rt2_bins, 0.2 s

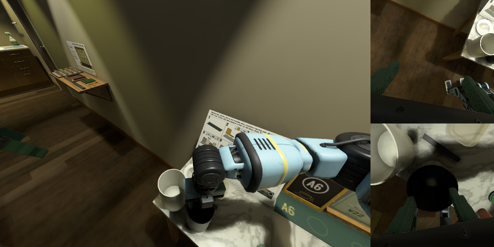R 353 -20 158, 0 1 -100, 25 -97 -1, 58. L 343 421 393, 39 -15 -91, -35 -94 0, 110. Base. Camera 165 10 632, 78 9 -62, 12 -99 0

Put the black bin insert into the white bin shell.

0 128 128 116 127 128 125 120 128 128 128 128 128 128 0 128 128 128
